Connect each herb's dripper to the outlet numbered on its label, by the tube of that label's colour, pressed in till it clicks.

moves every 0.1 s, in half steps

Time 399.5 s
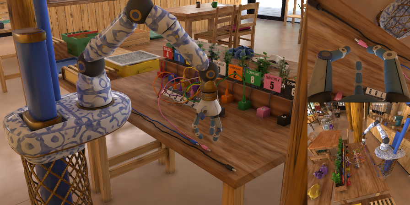C522 R549656544502600497443503582043t500469647i525515648m474515648e490537549

Rm509495499
hold
hold
hold
hold
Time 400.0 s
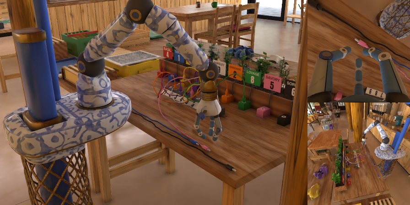C522 R549656544502600497443503582030t500470647i516510647m483510647e490537549

hold
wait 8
R492514499500504500500
R485528497500508500500
R480536496500510500500
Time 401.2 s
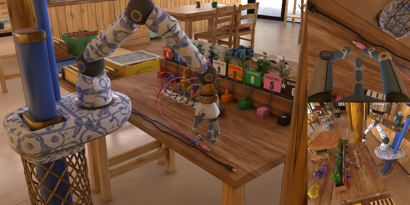C522 R547660544502600497446503584030t500470647i516510647m483510647e490538549

R480536496500510500500
R487528498
R496520498
R500516500
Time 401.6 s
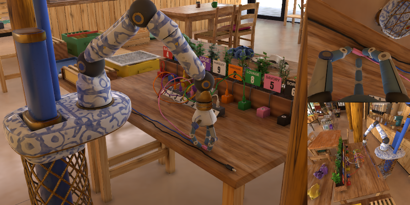C522 R545666543502600497449503586030t500470647i516510647m483510647e492540548

R501512502
R501510502
R500510500t500500499
hold
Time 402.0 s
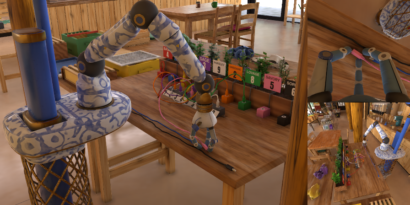C522 R545668543502600497449504586030t500470646i516510647m483510647e493542548

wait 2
Rt500500501
Ri497498500m503498500
Rt500501501
Rt500501501m503498500
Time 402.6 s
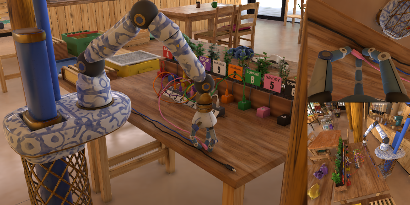C522 R545668543502600497448504586029t500470646i516510647m484509647e493542548

Ri496498500m503498500
hold
Ri497498499
Ri495497498m503499499
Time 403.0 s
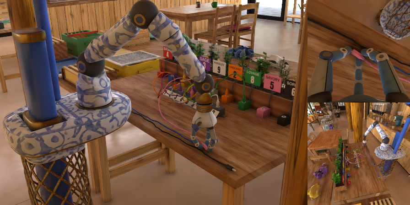C522 R545668543502600497448504586024t500471647i513508647m487507647e493542548

Rt500499500i495496497m504498499
Rt500499499i494496497m506498498
Rm506498498
Rt500499499m506499497
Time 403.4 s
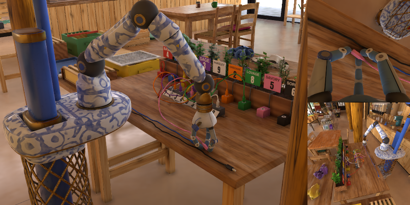C522 R545668543502600497448504586022t500469646i512506647m488506647e493542548

hold
hold
hold
R497502503486500493500
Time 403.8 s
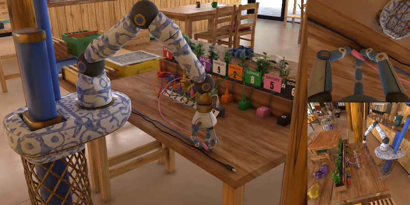C522 R545668543503600496449505586022t500469645i512506646m489506646e493542548

R495502504474500485500
R495500507467500481500t500501502i501502501m499501501
R497500505467502481500i502505502m498502502
R494500505467502481500t500501501i503507503
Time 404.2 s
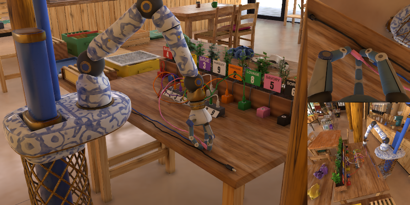C522 R545668543516595474451530582021t500470647i511505646m489506646e498537569

R494502505469500482500i504508503m497502502
R494502505467500483500i504509503m497502502
R495502504466500482500m497503502
R500500503463500479500m498505502
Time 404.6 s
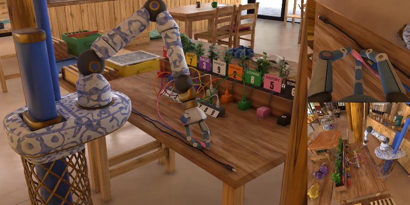C522 R544667544527584454457554572022t500470647i510508646m487506647e502546610

R503498503463500479500i505507503
R503498503465500478500i506505503
R500500503465500478500
R498502504465500478500i500494499m499502501
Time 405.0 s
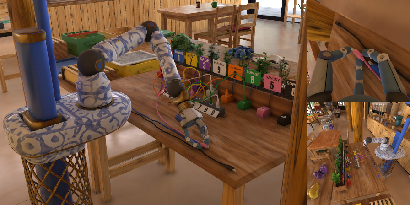C522 R544666545539566436466575557027t500470647i513511648m486510648e493574643

R500502503467500481500i497492498
R500500500478500487500i498494498
Ri499499499
Ri500502500m500501500
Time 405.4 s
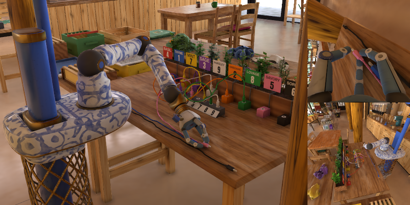C522 R544666545543555428472584547025t500470647i512505646m485511649e484592654

hold
hold
hold
hold
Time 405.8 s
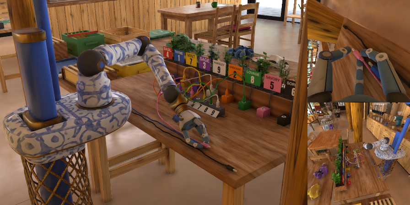C522 R544666545543554428472584547025t500470647i512506646m485512649e484593654

Rt500504500i498499500m506493498
Rt500506500i496498500m508492498
Rt500506500i498499500m505494498
Rt500506499i500501499m502498498
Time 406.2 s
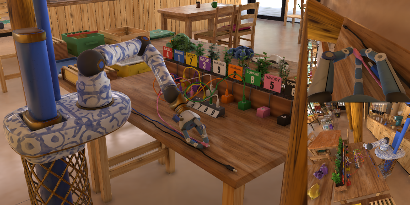C522 R544666545543554428472584547017t500476647i512505647m489506648e484593654

Rt500506499i500501499
Rt500505500
Rt500504501
Rt500504501
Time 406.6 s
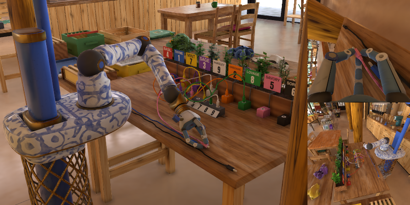C522 R544666545543554428472584547014t500481647i512506647m489506647e484593654

Rt500503500
Rt500513493i483491489m517490489
Rt500525484i468482474m532482474
Rt500532476i461478460m539478459
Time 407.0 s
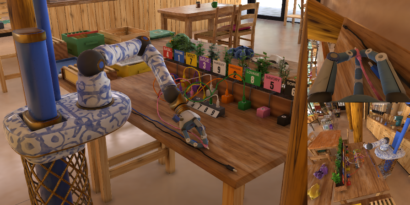C522 R544666545543554428472584547007t500486645i510505645m491504645e484593654

Rt500530478i462479462m538479461
R500494500501500502500t500529479i463480463
R500488500504500502500
R500478500511500506500t500528480
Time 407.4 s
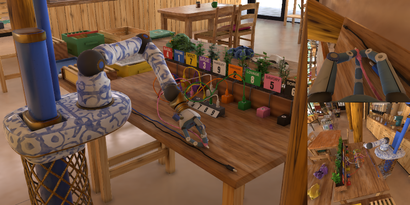C522 R544664545542556429471583548006t500487644i510505645m492504645e485590653

R500470500518500511500
R500462497523500514500
R500456497524500516500
R502454499523500514500
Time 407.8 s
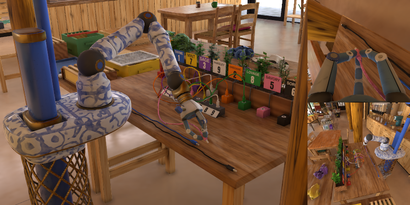C522 R544656545536571439463570561006t500487644i510505645m492504645e491563641

R502458499520500511500
R502474499512500508500
R502490499
hold
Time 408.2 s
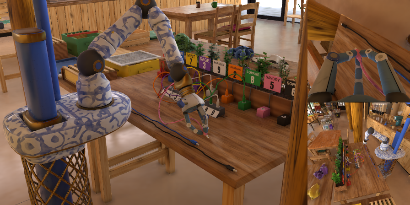C522 R544652545533577445460564566006t500487644i510505645m492504645e492545626

hold
R504484505504506502500i462481463m538480461
R509466508508514503500
R516448510512520505500
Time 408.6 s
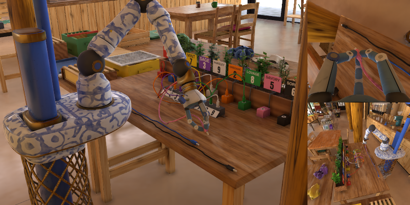C522 R545649546529579445463562569006t500487644i509505645m492505645e490538619

R522434513517524507500
R526422517518528508500
R526420520519530507500
R529428528522532507500
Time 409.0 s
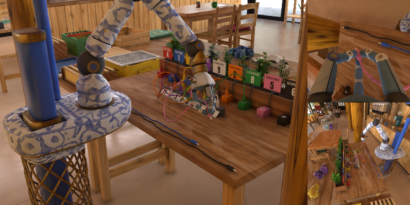C522 R550632550514587452477550584006t500487644i509505645m492505645e483524597

R534440534524532506500
R540454540522532504500
R542464543521532503500
R545474546523532502500
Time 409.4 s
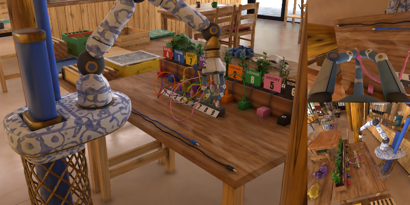C522 R558622559501594465497535593006t500487644i509505645m492505645e485525592

R549480550521532500500
R550486552521532497500t500527481m539481461
R552488553521532497500
R550488552521534497500
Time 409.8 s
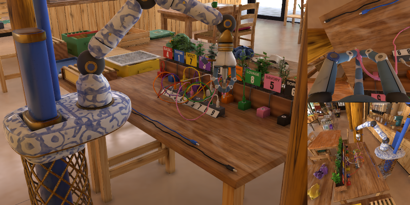C522 R567620569496597478517523596006t500487644i509505645m492505645e493531592

R550488552520532496500
R549488553520532493500
R547486552519532491500
R549486550519532491500
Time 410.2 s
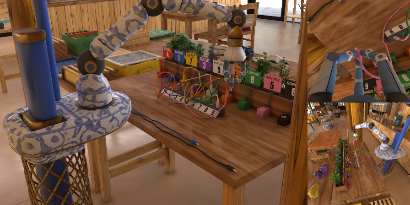C522 R579616581497600494543506590006t500487644i509505645m492505645e500538591

R550488552519532489500
R549488553518532487500i461481462m539481460
R547488554518532487500
R547488554518532487500
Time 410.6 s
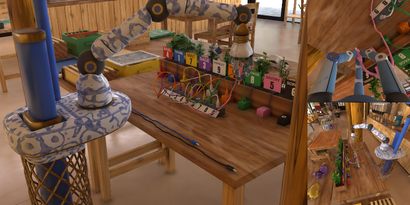C522 R589614593506600507563491577006t500487644i509505645m492505645e504544592

R547488552517532486500
R543488547514530485500
R537488542511526488500
R529490533509520489500
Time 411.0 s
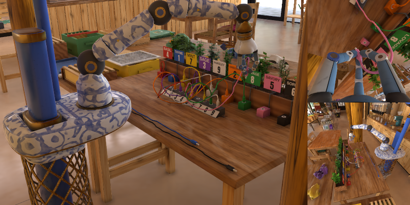C522 R598612603517598513576479561006t500487644i509505645m492505645e506547594

R522494526506514492500
R512496514503508495500
hold
hold
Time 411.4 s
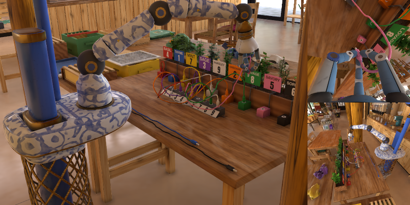C522 R601611606520597514579475557006t500487644i509505645m492505645e507548595

Rt500526482i461482462m539480459
hold
hold
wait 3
B506497500
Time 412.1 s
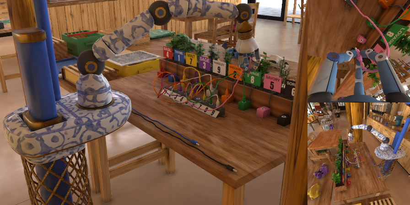C522 R601611605521597514579475557006t500487644i509506645m492505645e507547595

B515494500
B524490500
B527489500
Rt500526483i461482461m540481458 B523491500
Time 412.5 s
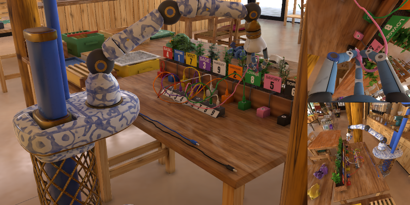C522 R611611608520597514579475557006t500487644i509506645m492505645e515547597

B513495500
Rt500529479i463479463m537478462
hold
hold
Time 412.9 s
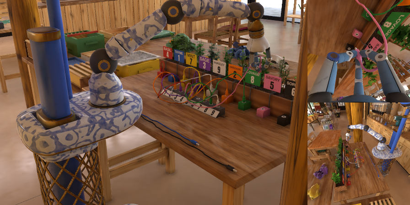C522 R613611608521597514579475557006t500487644i509505645m492505645e519547598

hold
hold
hold
hold
R504520502
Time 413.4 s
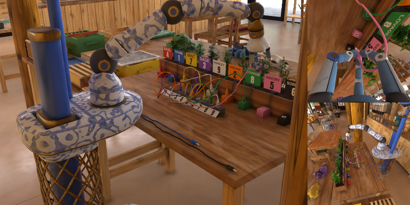C522 R613611608521597514579475557006t500487644i509505645m492505645e519547598

R508544506
R514566509
R515580511502500499500
R518592511
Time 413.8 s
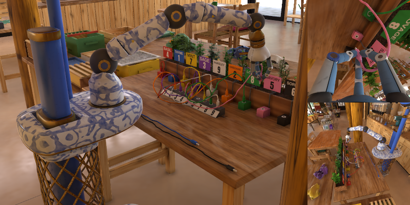C522 R616624610521597514578475557006t500487644i509505645m492505645e522553599

R519598513502500496500
R522592513503500495500
R522578513503500495500
R522560510503500495500
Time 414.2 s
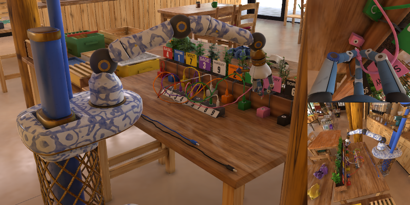C522 R620643613523596516578472556006t500487644i509505645m492505645e527564599

R518544508503500495500
R510522505
R503506503
R501500502502500499500
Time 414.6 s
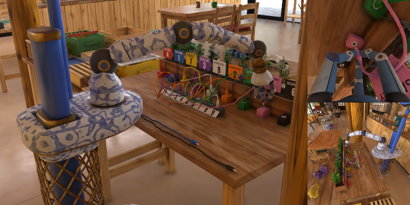C522 R623649614525595517577470556006t500487644i509505645m491505645e528568599

R500500500
hold
hold
R496504501
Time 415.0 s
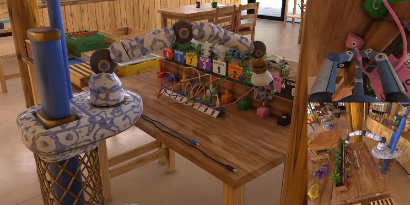C522 R623649614525595518577469556006t500487644i509505645m491505645e528568599

R492512499
R493514501
R497514500
R500512500
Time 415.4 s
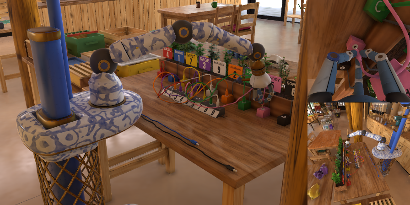C522 R621651614525595518577469556006t500487644i509505645m491505645e528568599

R503508500
R503506500
R503508500
R502510499
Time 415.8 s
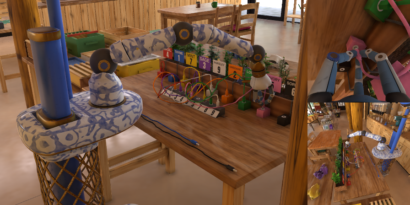C522 R622654614525595518577469556006t500487644i509505645m491505645e529569599

R500510500
R500510500
R500514500
hold
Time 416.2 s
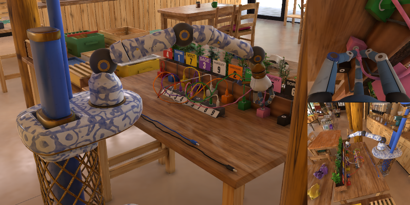C522 R622655614526595518577469556006t500487644i509505645m492505645e529570599

hold
hold
R497516500
R497520500
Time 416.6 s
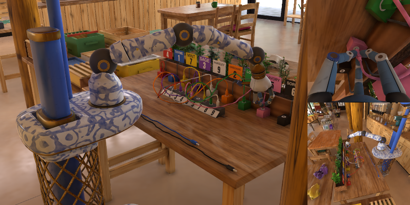C522 R622656614526595518577468556006t500487644i509505645m491505645e529570599

R497522500
R497522500
R497528500
R497532500
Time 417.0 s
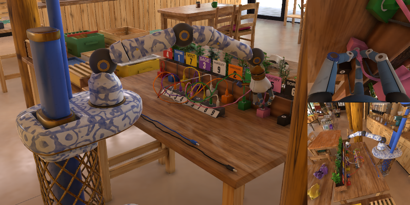C522 R622656614527595518577468556006t500488643i509506644m491506645e529571599

R497534500
R497536500
R497536500t500526482
hold
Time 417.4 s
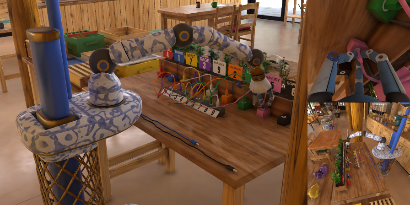C522 R622657614527595518576467556006t500489642i508508644m491506645e529571599

hold
R497522500
R498510501
R501500502
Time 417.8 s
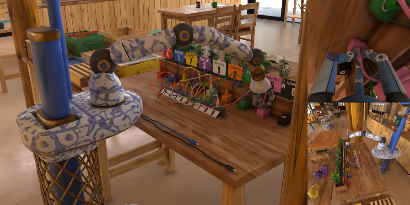C522 R622657614526595518577468556006t500489643i508507644m491506646e529571599

R501492502
R501490502
Rt500527481i464478464m538479461
hold
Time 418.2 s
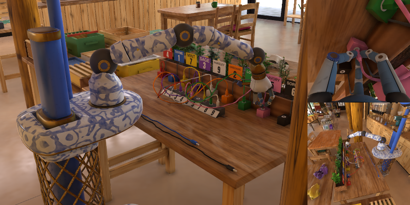C522 R622656614525595518577469556006t500488643i509506645m491505646e529571599

hold
R498488501
R498480501
R500476500
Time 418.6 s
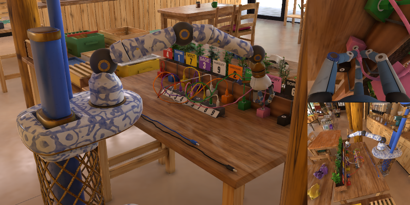C522 R622653614526595518577469556006t500488643i509507645m491505646e529569599

R500482500
R500482500
R499482498
R499488498
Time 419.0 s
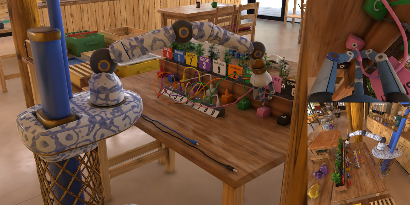C522 R622650614525595518577469556006t500488643i509507645m491505646e528567599

hold
hold
R496506501496500495500
R493514501493500492500
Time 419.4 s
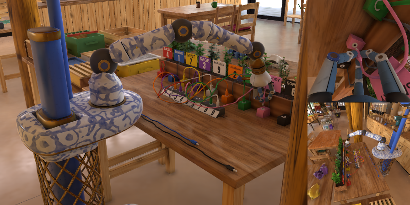C522 R622650614527595516576468556006t500488643i509507645m491505646e528566599

R494516502
R497514500
R500512497t500528480m537479462
R502510499
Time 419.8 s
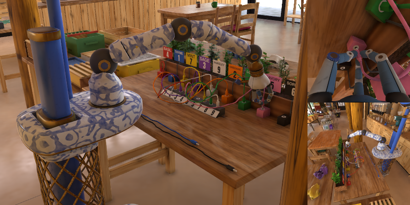C522 R621653614528595515576468557006t500488643i509507645m491505646e527565600

R503508500
R503508500
R502510499
R500510500
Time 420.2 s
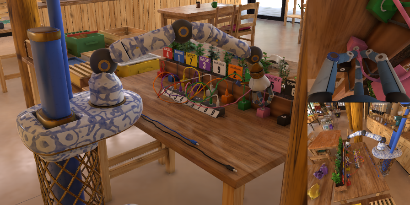C522 R622655614529595515576468557006t500488643i509507645m491505646e528567600

R500510500
R500514500
hold
R498512501498500501500
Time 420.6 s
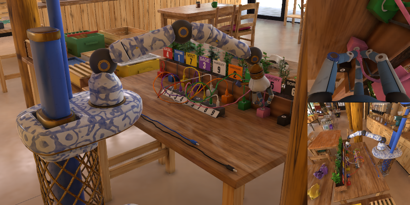C522 R622656614529595515576468557006t500489643i508507645m491505646e528567600

hold
hold
R499514498
R497518500
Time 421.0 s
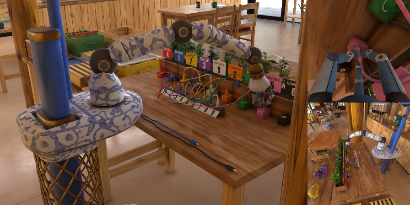C522 R621656614529595515576468557006t500489643i508507645m491505646e528567601

R497522500
R497522500
R497526500
R497530500t500526482m538477461
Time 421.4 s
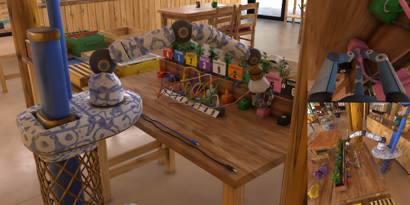C522 R621657614530594515576467557006t500490642i508508645m491506646e528568601

R496534498
R496536498
R496536501
hold
